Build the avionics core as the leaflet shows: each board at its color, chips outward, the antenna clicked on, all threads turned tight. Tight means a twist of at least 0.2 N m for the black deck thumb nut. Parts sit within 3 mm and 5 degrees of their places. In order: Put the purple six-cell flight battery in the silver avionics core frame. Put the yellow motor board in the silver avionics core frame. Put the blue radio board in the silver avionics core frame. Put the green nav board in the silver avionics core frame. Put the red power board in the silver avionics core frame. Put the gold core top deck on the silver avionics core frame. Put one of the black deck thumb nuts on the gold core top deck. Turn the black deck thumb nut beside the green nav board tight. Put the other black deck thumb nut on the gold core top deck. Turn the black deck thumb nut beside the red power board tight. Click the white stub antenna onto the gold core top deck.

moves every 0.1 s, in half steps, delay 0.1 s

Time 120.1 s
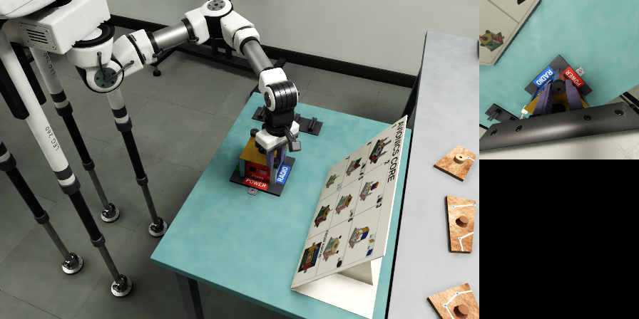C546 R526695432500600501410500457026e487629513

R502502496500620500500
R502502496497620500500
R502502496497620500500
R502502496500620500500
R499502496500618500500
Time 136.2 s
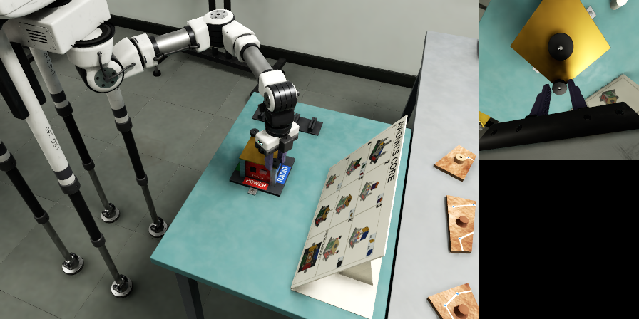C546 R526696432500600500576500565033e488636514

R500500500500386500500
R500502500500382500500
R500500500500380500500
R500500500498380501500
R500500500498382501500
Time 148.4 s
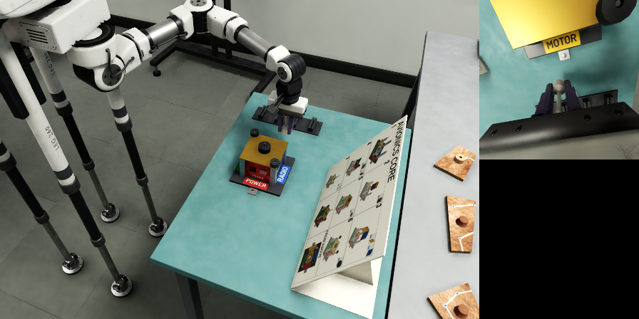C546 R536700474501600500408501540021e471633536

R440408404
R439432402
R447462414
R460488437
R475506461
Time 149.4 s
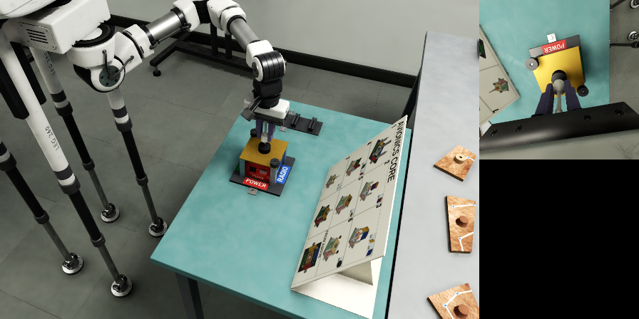C546 R520685447501600500408501540021e477624527

hold
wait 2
R501502502
R503504503
R501506502
R500508500
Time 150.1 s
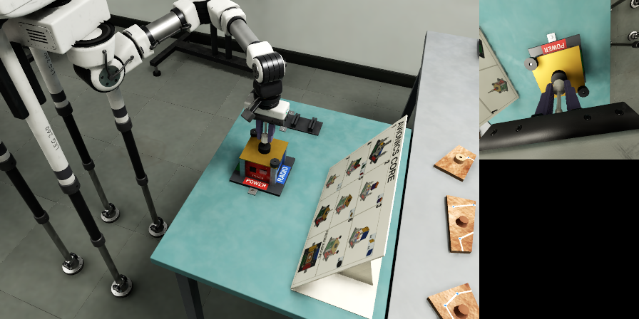C546 R520686448501600500408501540021e477625527

R500508500
R500508500
R500508500
R500508500
R500508500
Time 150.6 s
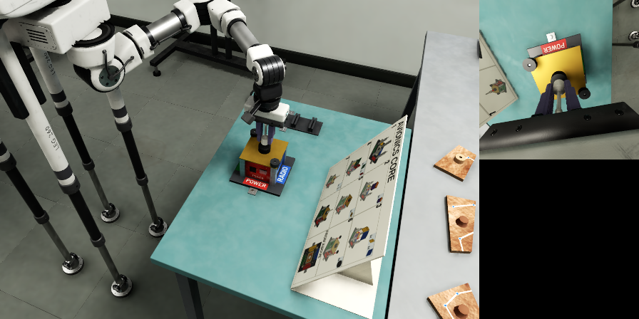C546 R520688448501600500408501540021e477626527

R500508500
hold
hold
hold
R500506500
R500514500
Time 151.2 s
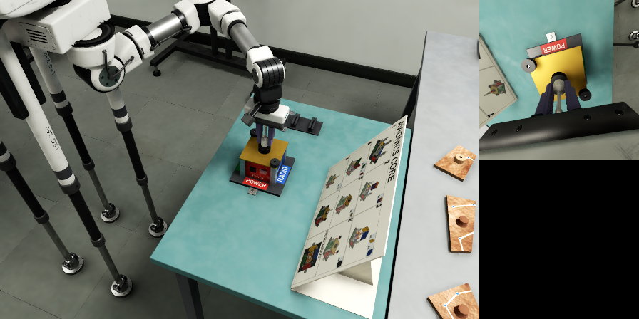C546 R520690448501600500408501540021e478627527

R500520500
R500522500
R500524500
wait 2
R501516502
R501508502
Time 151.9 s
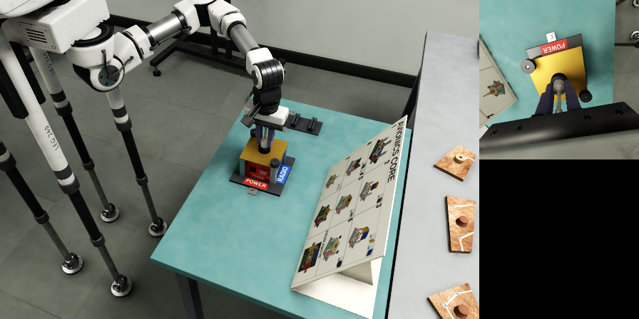C546 R520691447501600500408501540021e478627527

R501502502
R501496502
R501494502
hold
hold
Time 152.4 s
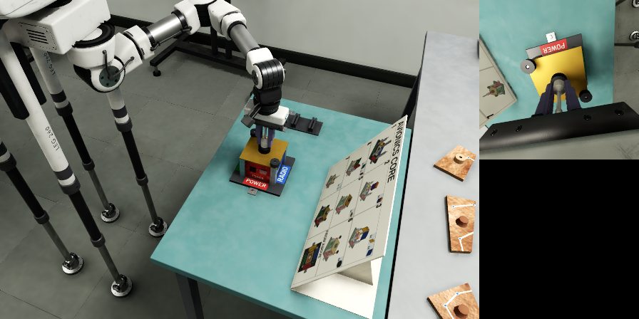C546 R520691447501600500408501540021e477627527

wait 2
R501494502501500502540
R501494502500500500540
R501494502500500500540
R501494502500500500540
R500494500500500500540
R500500500500500500532
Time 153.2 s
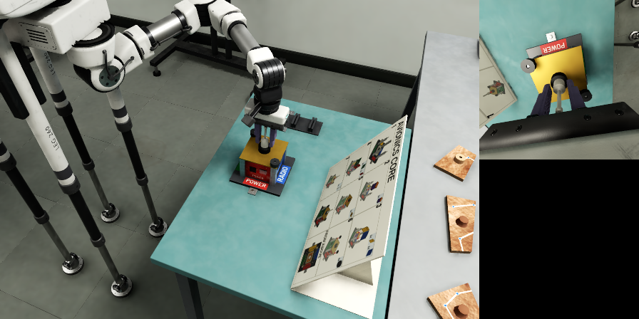C546 R520690448501600500408501540045e477626527

hold
hold
hold
hold
R500492500
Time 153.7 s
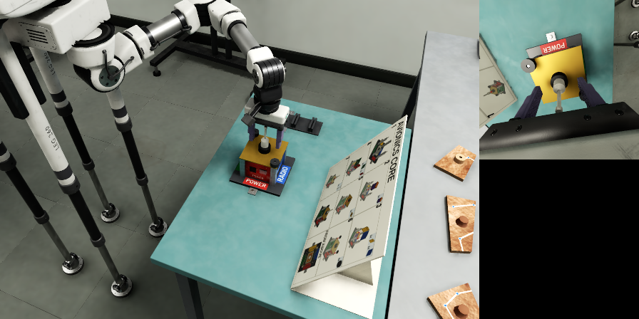C546 R520690448501600500408501540070e477627527

R500478500
R500454500e499486496
R500428500
R500408500
R497400500
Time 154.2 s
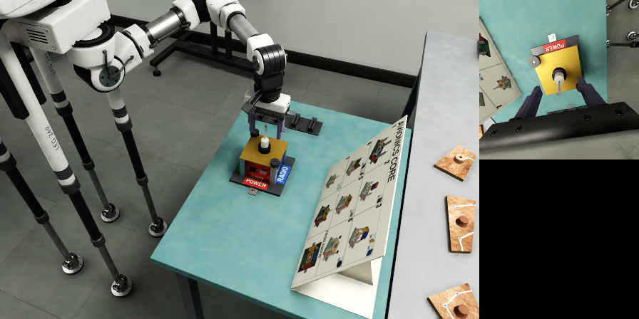C546 R520675448501600500408501540070e476621527

R484406503
R465422508
R456448510
R459474511
R472492507
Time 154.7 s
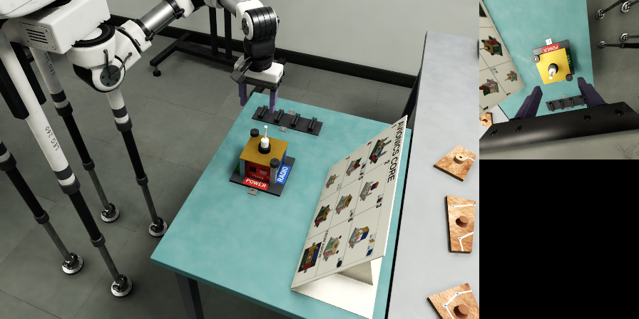C546 R512658449501600500408501540070e471612529

R487500503
hold
hold
hold
hold
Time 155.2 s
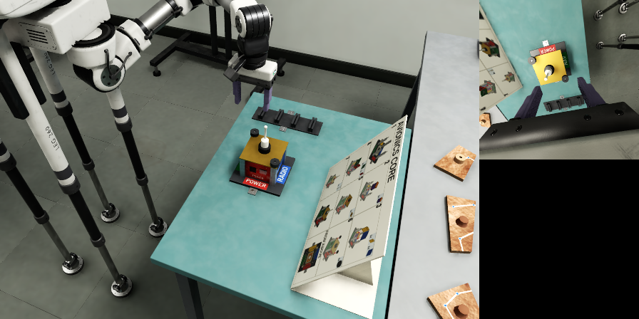C546 R510658450501600500408501540070e470612530

hold
hold
hold
hold
hold
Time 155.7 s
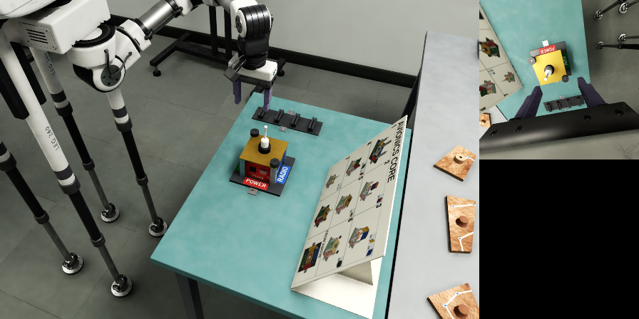C546 R510658450501600500408501540070e470612530

done
